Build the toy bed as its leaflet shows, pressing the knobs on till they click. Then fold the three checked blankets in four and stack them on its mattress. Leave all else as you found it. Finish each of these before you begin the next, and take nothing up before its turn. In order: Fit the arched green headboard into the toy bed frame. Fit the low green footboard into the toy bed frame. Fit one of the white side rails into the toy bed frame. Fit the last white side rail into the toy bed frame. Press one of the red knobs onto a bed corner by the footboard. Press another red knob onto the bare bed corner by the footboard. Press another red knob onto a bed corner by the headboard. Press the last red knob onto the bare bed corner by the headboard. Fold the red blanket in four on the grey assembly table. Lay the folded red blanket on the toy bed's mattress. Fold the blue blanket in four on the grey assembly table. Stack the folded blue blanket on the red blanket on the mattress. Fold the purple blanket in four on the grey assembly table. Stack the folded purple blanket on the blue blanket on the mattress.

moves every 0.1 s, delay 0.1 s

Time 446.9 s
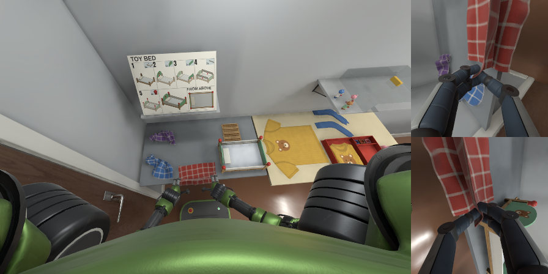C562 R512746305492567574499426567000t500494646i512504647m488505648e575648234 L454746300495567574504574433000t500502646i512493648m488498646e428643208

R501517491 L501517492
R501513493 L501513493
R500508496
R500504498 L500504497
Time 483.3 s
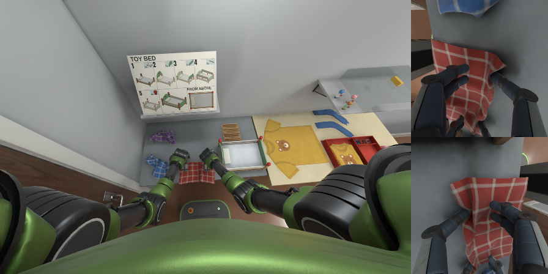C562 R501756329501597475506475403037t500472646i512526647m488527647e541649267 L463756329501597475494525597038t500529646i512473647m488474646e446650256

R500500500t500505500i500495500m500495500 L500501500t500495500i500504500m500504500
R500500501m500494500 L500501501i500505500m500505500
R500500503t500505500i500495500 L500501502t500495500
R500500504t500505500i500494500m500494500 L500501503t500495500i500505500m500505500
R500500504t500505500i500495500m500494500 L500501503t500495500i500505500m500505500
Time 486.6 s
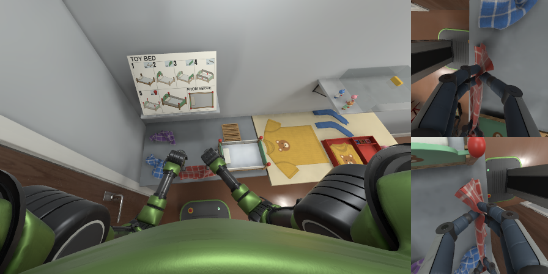C562 R505728319501598480506480402000t500492646i512504647m488504648e556651246 L463728318501598480494520598000t500508646i512493648m488495648e440651230

R504478461 L502478461
R504483459 L502483459
R504488458 L502488458
R503493461 L502493460
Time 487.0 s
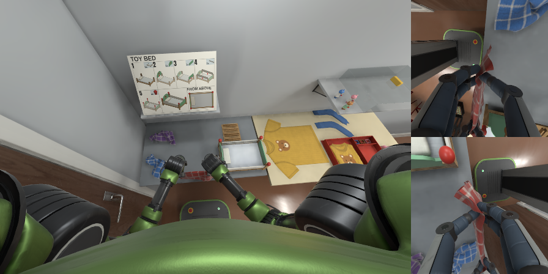C562 R506720308501598480506480402000t500492646i512504647m488504648e563650238 L463721306501598480494520598000t500508646i512493648m488495648e435648220

R503495465 L501496465
R502497472 L500498472
R502499478 L500499479
R502500487 L500500486
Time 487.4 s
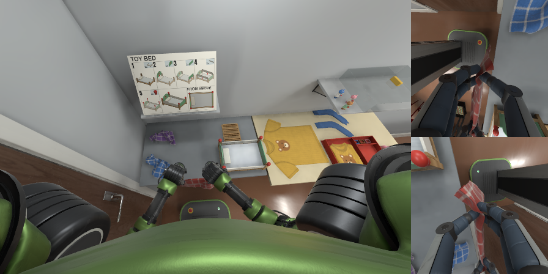C562 R507718297501598480506480402000t500492646i512504647m488504648e570649234 L464718295501598480494520598000t500508646i512493648m488495648e429645212

hold
hold
hold
hold
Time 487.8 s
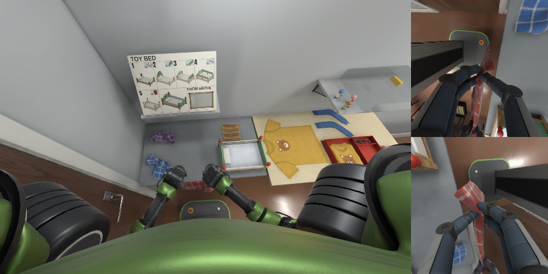C562 R507718294501598480506480402000t500492646i512504647m488504648e573648233 L464718292502598480494520598000t500508646i512493648m488495648e427644210

hold
hold
hold
hold
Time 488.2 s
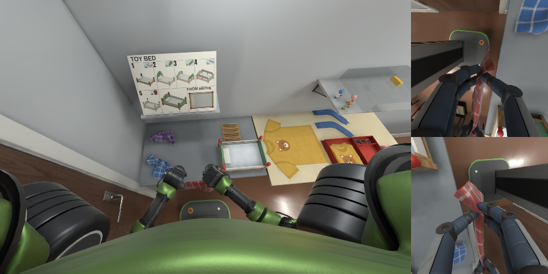C562 R507718294501598479506479402000t500492646i512504647m488504648e573648233 L464718292502598480494520598000t500508646i512493648m488495648e427644210

L499501500
hold
hold
hold
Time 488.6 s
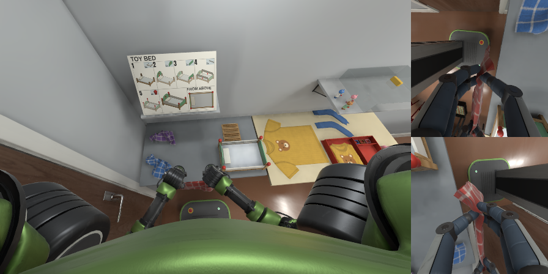C562 R507718294501598479506479402000t500492646i512504647m488504648e573648233 L464718292502598480494521598000t500508646i512493648m488495648e427644210

hold
hold
hold
hold
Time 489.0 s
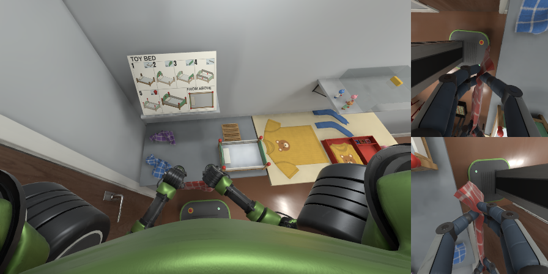C562 R507718294501598479506479402000t500492646i512504647m488504648e573648233 L464718292502598480494521598000t500508646i512493648m488495648e427644210

hold
R499505499 L498505499
R498510499 L497510499
R496518499 L495518499
R494525500 L493525499
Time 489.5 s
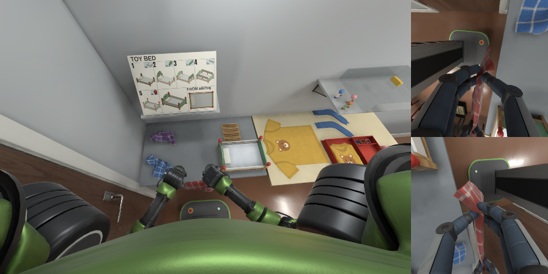C562 R507719294501598479506479402000t500492646i512504647m488504648e572648233 L464719292502598479494521598000t500508646i512493648m488495648e427644210

R493531501 L491531499
R492535501 L491535499
R493537502 L491538501
R494537504 L493538504
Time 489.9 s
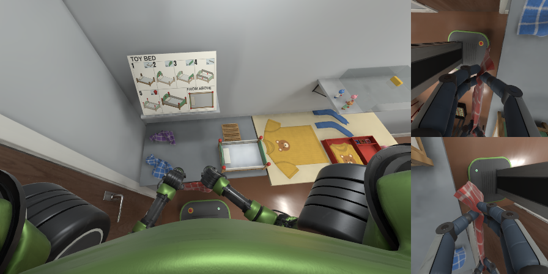C562 R505727294501598479506479402000t500492646i512504647m488504648e570649236 L462727292502598479494521598000t500508646i512493648m488495648e429644210

R495533511 L494534511
R497527519 L495527519
R497518528 L495517527
R498510534 L496509533
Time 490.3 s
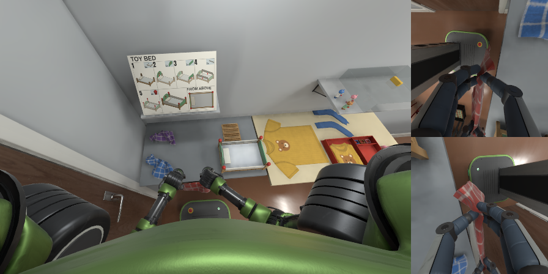C562 R503737296501598479506479402000t500492646i512504647m488504648e566650239 L460737294502598479494521598000t500508646i512493648m488495648e432646214

R498505537499500500500 L497505537499500500500
R498504538 L497504539
R499506538499500500500 L497507539498500500500
R499510538498500500500 L497510538
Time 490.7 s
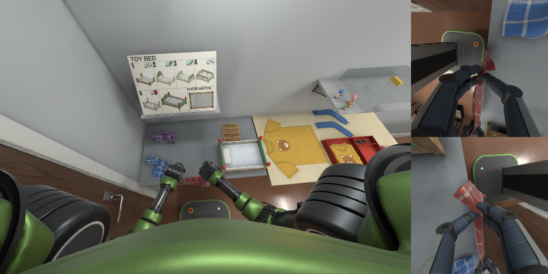C562 R502740307501598478506478403000t500492646i512504647m488504648e559651244 L459740304502598479494522597000t500508646i512493648m488495648e437649222

R499514537498500500500 L497514536498500500500
R499518535497500500500 L497518534497500500500
R499522532497500500500 L497522532
R499525529497500500500 L497525529497500500500
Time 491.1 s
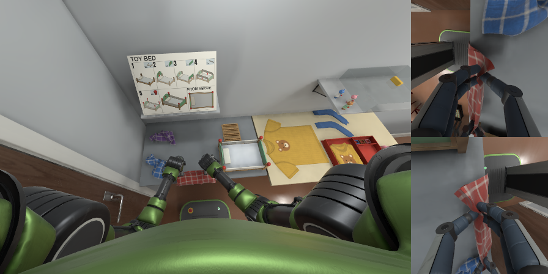C562 R501743317501597476506476403000t500492646i512504647m488504648e551651252 L459743315502597476494524597000t500508646i512493648m488495648e441651234

R499525524497500500500 L498525524497500500500
R500524519 L498523519497500500500
R500520514498500499500 L499519514
R501515510 L499515510498500500500
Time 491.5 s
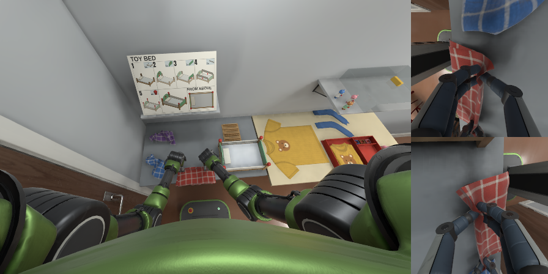C562 R500751325501596472506472404000t500492646i512504647m488504648e544650262 L458751323502596473494528596000t500508646i512493648m488495648e444651246

R501509506499500500500
L499505503
hold
hold
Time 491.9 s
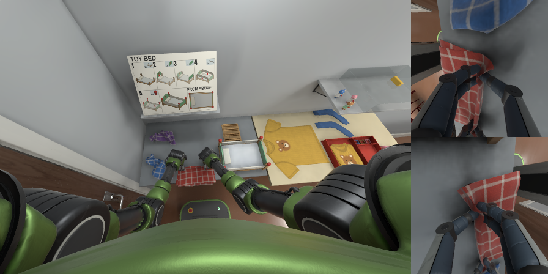C562 R500754328502596471506471405000t500492646i512504647m488504648e541649267 L458755326503596471494529595000t500508646i512493648m488494648e445651252

hold
hold
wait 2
Rt500517491i500486493
Rt500504497i500499498m500498498
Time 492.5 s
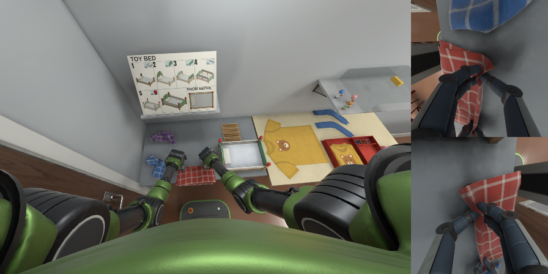C562 R500755328502596471506471405000t500492646i512504647m488504648e541649267 L458755326503596471494529595000t500508646i512493648m488494648e445651253

Rt500479501i500525501m500524501
Rt500462500i500542500m500541499
Rt500460500i500540500m500539499 L500500499
Rt500474499i500527498m500528498
hold
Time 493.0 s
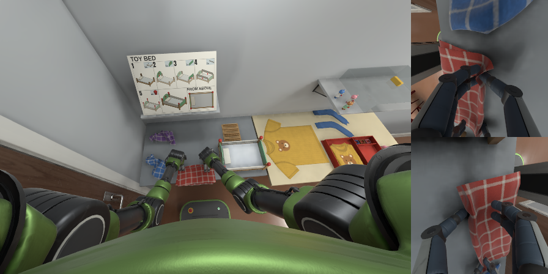C562 R501755328502596471506471405056t500462647i512536648m488535648e541649267 L458755326502596471494529595000t500508646i512493648m488495648e445651253

Rt500493499
Rt500493500m500502500
R500501500t500493499
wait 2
R500500501t500494500
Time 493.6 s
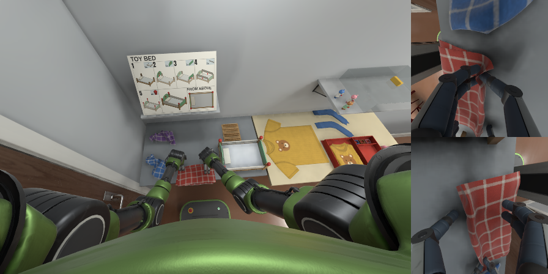C562 R501754328502596471506471404078t500453645i512548646m488548647e541649267 L458755326502596471494529595000t500508646i512493648m488495648e445651253

R500499501t500493500
R500496502
R499490500500501500500
R499483497499503500500
R499477494499507500500t500503500
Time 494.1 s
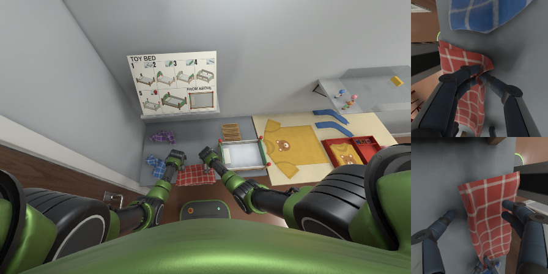C562 R501753328502596471506471404084t500447645i512548646m488548647e541649267 L458755326502596471494529595000t500508646i512493648m488495648e445651253

R500476491499512501500t500505500
R500480490500517501500
R501487489499521502500
R501492490499523502500
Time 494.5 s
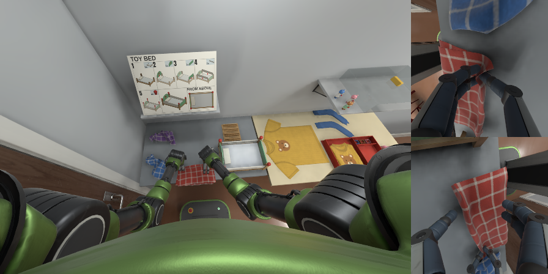C562 R500746326497596471494471405080t500451645i512548646m488548647e544650262 L458755326502596471494529595000t500508646i512493648m488495648e445651253

R502495490499524502500
R501495490499525502500
R501495489500525502500
R502495488500525502500
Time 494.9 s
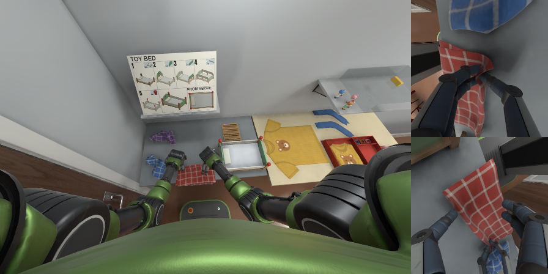C562 R500745323487595472471469409080t500451645i512548646m488548647e547651258 L458755326502596471494529595000t500508646i512493648m488495648e445651253

R502495488500524502500
R502495488500524503500
R501496488500524503500
R501496489500524503500
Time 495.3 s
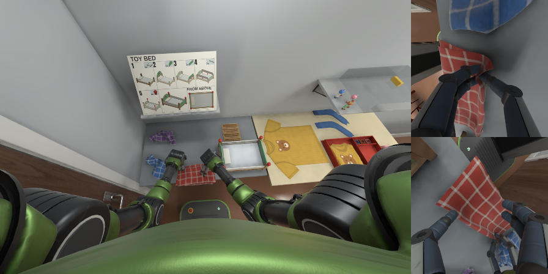C562 R500743320478595476449468420080t500451645i512548646m488548647e549651255 L458755326502596471494529595000t500508646i512493648m488495648e445651253

R501496488500525502500
R501495489500525502500
R501495488501525502500
R501497489500524503500
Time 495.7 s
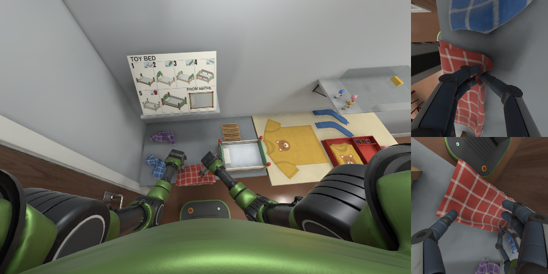C562 R500742317470594483431467436080t500451645i512548646m488548647e552651251 L458755326502596471494529595000t500508646i512493648m488495648e445651253

R501498489499524503500
R502500489498524504500
R501500490498524504500
R501500490498523505500
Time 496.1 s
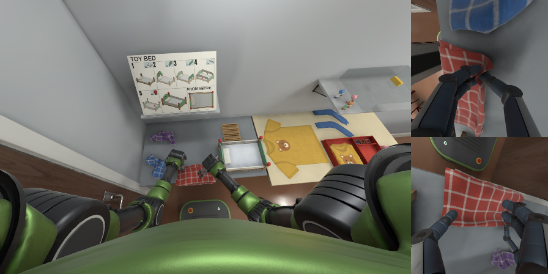C562 R501741314464593491418464456080t500451645i512548646m488548647e554651247 L458755326502596471494529595000t500508646i512493648m488495648e445651253

R501501490498523505500
R502501489499523505500
R501501490499524505500
R502501489499524505500
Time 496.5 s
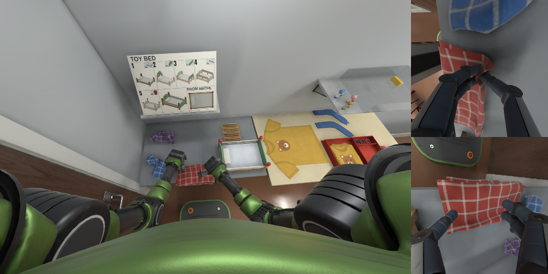C562 R501742311458591499412458478080t500451645i512548646m488548647e557651244 L458755326502596471494529595000t500508646i512493648m488495648e445651253

R501501489499524505500
R501501489500524505500
R501500489500524505500
R501500490501524505500
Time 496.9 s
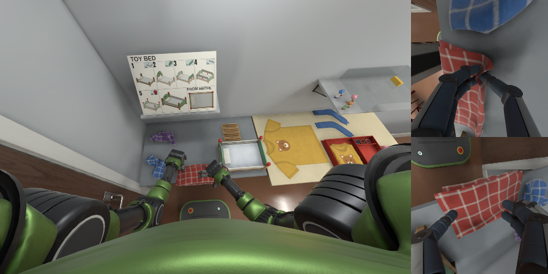C562 R501742309454588510411454501080t500451645i512548646m488548647e560651241 L458755326502596471494529595000t500508646i512493648m488495648e445651253

R501501489501523506500
R501501489502523505500
R500501489502523505500
R501500489502524505500
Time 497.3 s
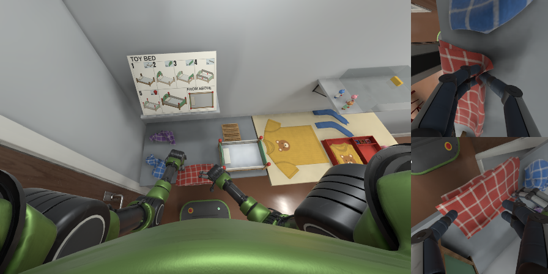C562 R501742306453585523417449522080t500451645i512548646m488548647e563650237 L458755326502596471494529595000t500508646i512493648m488495648e445651253

R500501489502524505500
R501502489502524506500
R500504490503523506500
R500507491503523507500
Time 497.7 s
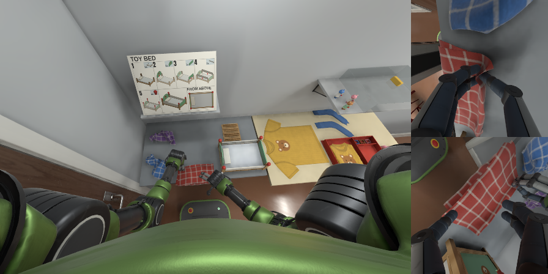C562 R501743303457582537428444541080t500451645i512548646m488548647e567649235 L458755326502596471494529595000t500508646i512493648m488495648e445651253

R501509490504522507500
R500511490504522508500
R500512491505522508500
R500512491505523508500
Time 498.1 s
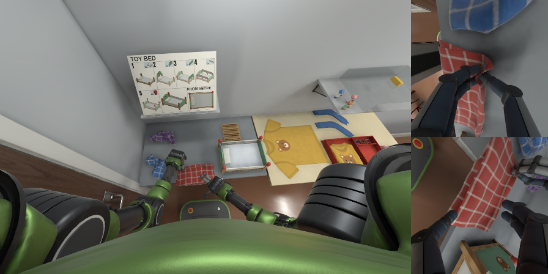C562 R501746301461577550444437554080t500451645i512548646m488548647e570649234 L458755326502596471494529595000t500508646i512493648m488495648e445651253

R500513491505523508500
R500512490506523507500
R500513491506522507500
R499512491507522506500
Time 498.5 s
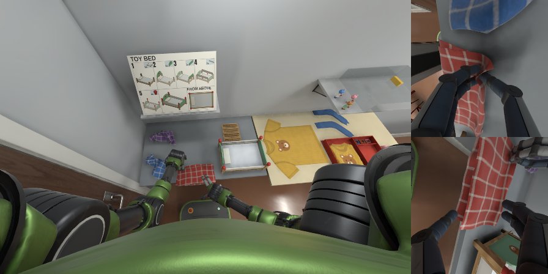C562 R501749299469571563463430561080t500451645i512548646m488548647e573649236 L458755326502596471494529595000t500508646i512493648m488495648e445651253

R499514492507523506500
R499519494508523505500
R499524498508522505500
R499527506508520504500
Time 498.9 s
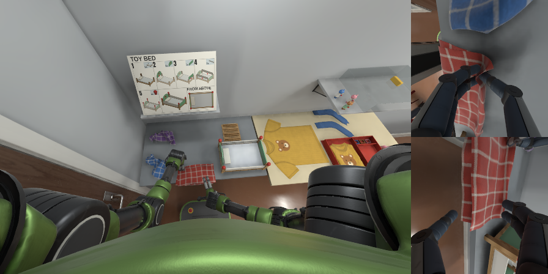C562 R501754297481564574482423562080t500451645i512548646m488548647e571649241 L458755326502596471494529595000t500508646i512493648m488495648e445651253

R498525514507516503500
R497517520505512501500
R498509520503508500500
R499503515
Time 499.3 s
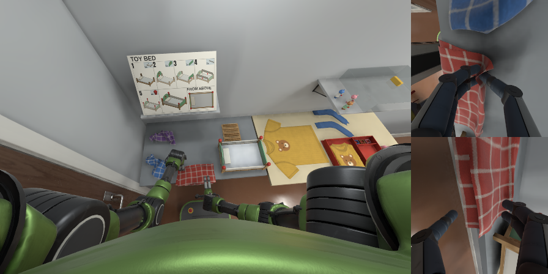C562 R501761302493558581495419558080t500451645i512548646m488548647e561651246 L458755326502596471494529595000t500508646i512493648m488495648e445651253

R500500508501502500500
hold
hold
hold
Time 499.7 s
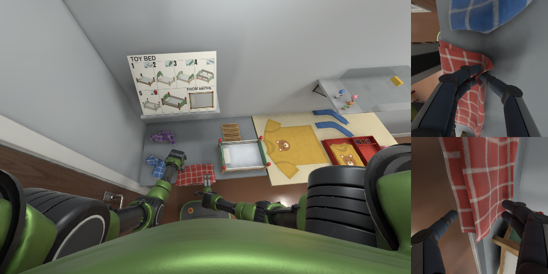C562 R501762305495557582496418557080t500451645i512548646m488548647e557651247 L458755326502596471494529595000t500508646i512493648m488495648e445651253

R499505506
R499509512
R499513514
R500514512
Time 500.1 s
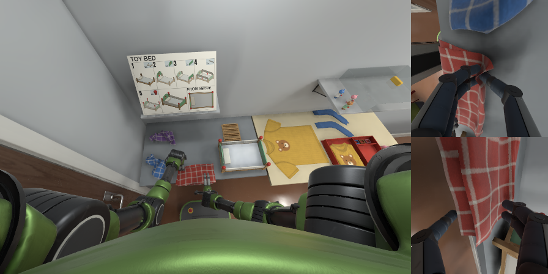C562 R501763307495557582496418557080t500451645i512548646m488548647e555651248 L458755326502596471494529595000t500508646i512493648m488495648e445651253

R499512507
R500510503
R500507499
R500504496
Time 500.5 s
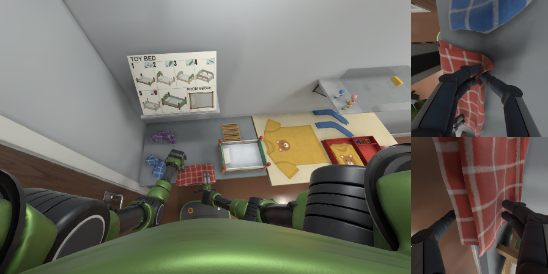C562 R501767309495557582496418557080t500451645i512548646m488548647e550651251 L458755326502596471494529595000t500508646i512493648m488495648e445651253

R499502493
R498500491
R498500490
R498500489
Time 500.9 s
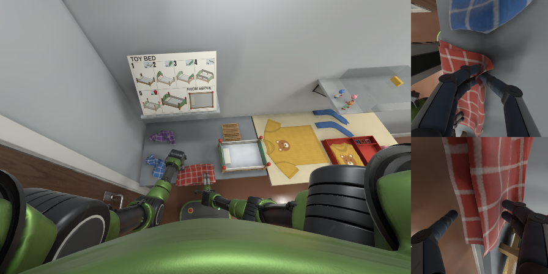C562 R500768308495557582496418557080t500451645i512548646m488548647e548651251 L458755326502596471494529595000t500508646i512493648m488495648e445651253

R497500490
R497500490
R498499492
R499498494
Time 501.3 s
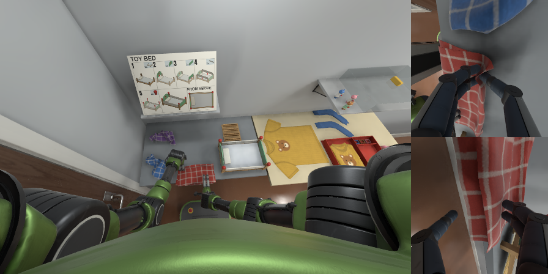C562 R499768305495557582496418557080t500451645i512548646m488548647e548651251 L458755326502596471494529595000t500508646i512493648m488495648e445651253

R499496496
R499493497
R498489498
R498486498
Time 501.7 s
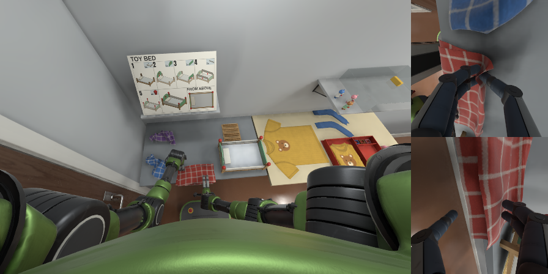C562 R499767304495557582496418557080t500451645i512548646m488548647e550651250 L458755326502596471494529595000t500508646i512493648m488495648e445651253

R498488498
R498492499
hold
hold
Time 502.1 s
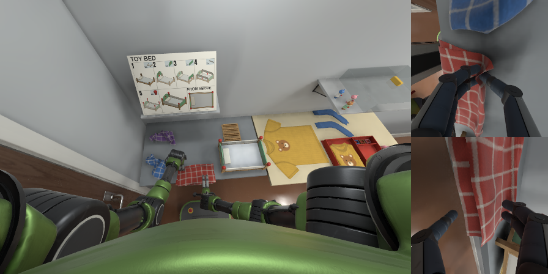C562 R498763303495557582496418557080t500451645i512548646m488548647e553651249 L458755326502596471494529595000t500508646i512493648m488495648e445651253

hold
R504502507
R507505514
R508508518
R507510516
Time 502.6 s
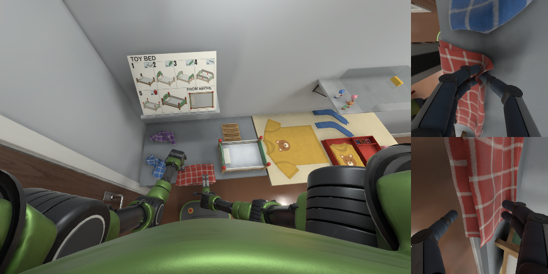C562 R499764305495557582496418557080t500451645i512548646m488548647e553651249 L458755326502596471494529595000t500508646i512493648m488495648e445651253

R504511511
R502511505
R501509500
R500506497
